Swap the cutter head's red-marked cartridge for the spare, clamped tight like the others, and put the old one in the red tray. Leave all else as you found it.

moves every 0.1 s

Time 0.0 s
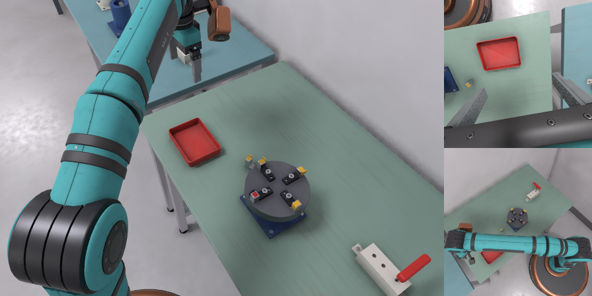C551 R474634425500600500443500582110

R500499498
R506499492
R516499482
R530500468500501500500
R541502456
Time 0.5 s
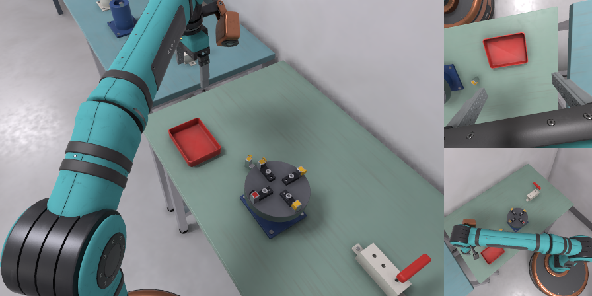C551 R480634418500600500443500582110

R548504448
R551506446500501500500
R552506446
R552507446500501499500
R552507445
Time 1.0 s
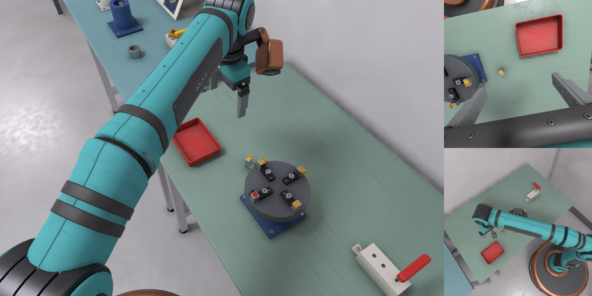C551 R503637395499600500444499583110

R552507445
R552507445500501499500
R552508446
R552508446
R552508446
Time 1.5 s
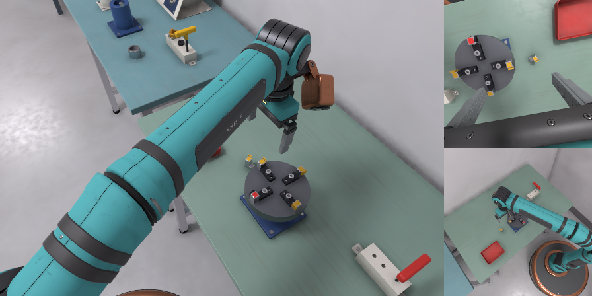C551 R527641371499600501445499583110

R552508446
R552509445499501499500
R552508445
R552508446
R552509446
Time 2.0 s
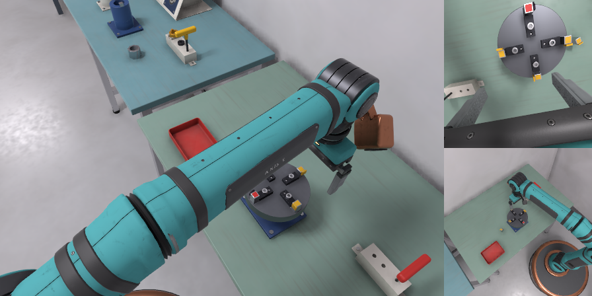C551 R550646348499600501446499584110

R552509446499501499500
R552509446
R552509446
R552510446
R552510446500501499500
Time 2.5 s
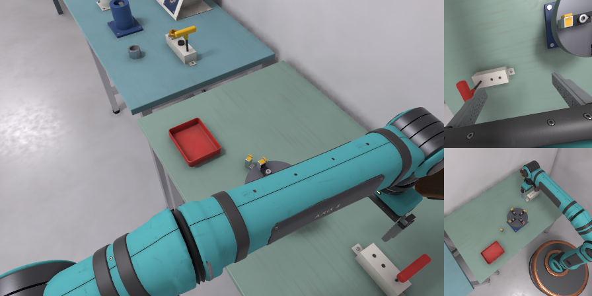C551 R573650324499600500447499585110

R552510447
R551510448
R545510454499501499500
R536510463
R523506476
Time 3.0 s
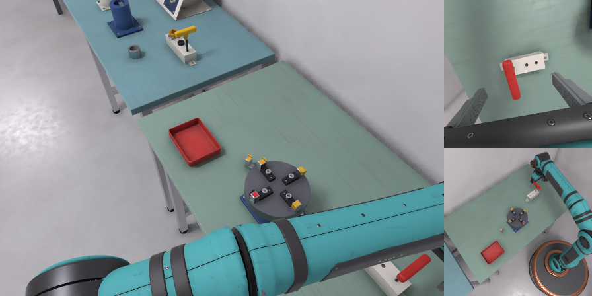C551 R594655304500600501448499585110

R511503488
hold
hold
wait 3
R498498500
R498497500
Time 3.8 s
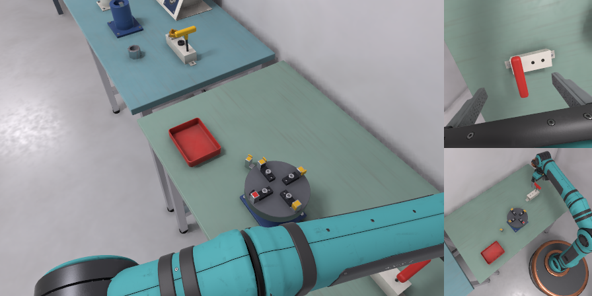C551 R595656302500600500448500585110

hold
hold
hold
R498510502500500500460
R497522503500500500460
R497529503500500500460
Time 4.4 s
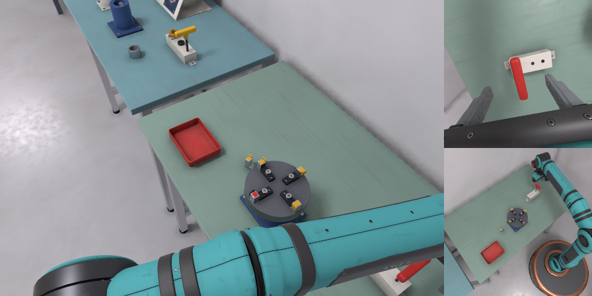C551 R595659303500600500448500585078

R497529502500500500461
R498527501
R498527501
R499525500
R499522500
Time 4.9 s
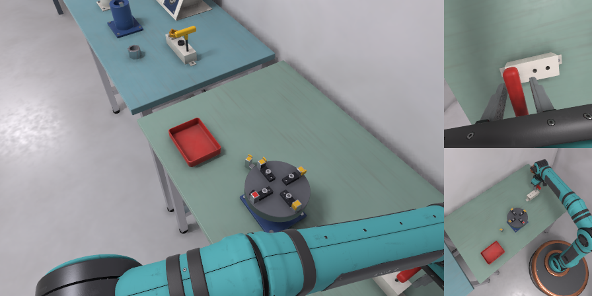C551 R595672303500600500448500585039

R499513500
hold
R498500500
hold
R498499500500500500461
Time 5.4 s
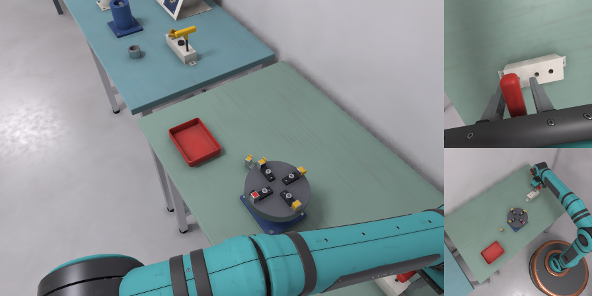C551 R594676303500600500448500585039

hold
hold
hold
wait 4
R499485500
R499472500500501500500
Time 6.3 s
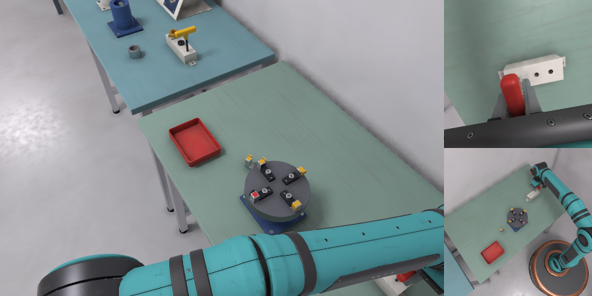C551 R594675303500600500448500585017

R498462501500505500500
R495460503500511500500
R485461509500524500500
R473462517500537500500
R461464524500546500500
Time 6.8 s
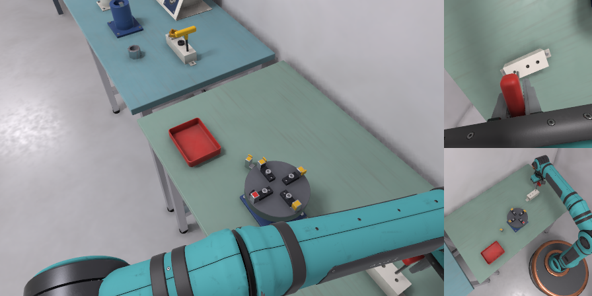C551 R590658306500600500472500596017

R454466528500549500500
R450470531500549500500
R447472533500549501500
R446474534500549501500
R445476534500549501500
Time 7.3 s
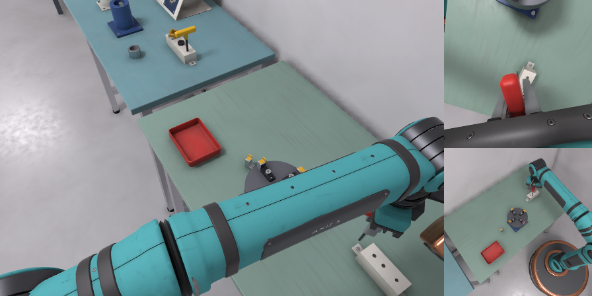C551 R569645319501600500546500589017

R445479535500549501500
R444481535501549501500
R445484535501549501500
R445486533501550501500
R447490533501550501500
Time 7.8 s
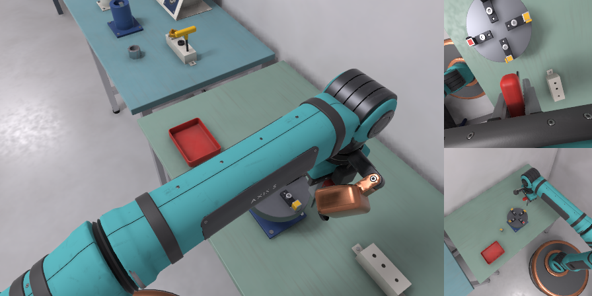C551 R544637335501600500595499531017

R450494531501549501500
R455502529500548501500
R460509524500546501500
R472515517501538501500
R483516510501528501500
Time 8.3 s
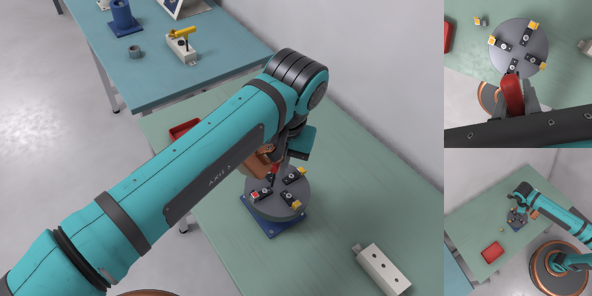C551 R525639347501600499592499460017

R493512504501515501500
hold
hold
hold
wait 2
R499499498
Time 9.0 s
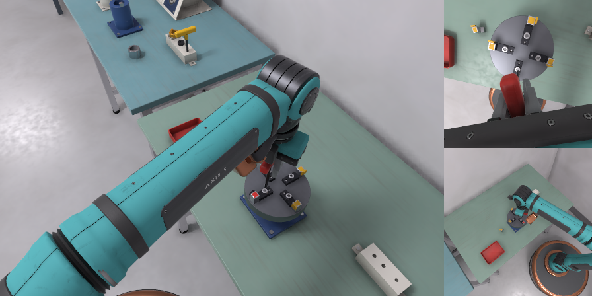C551 R524642348500600500586500448017

hold
hold
R500499499
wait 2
R499499499
R499501500
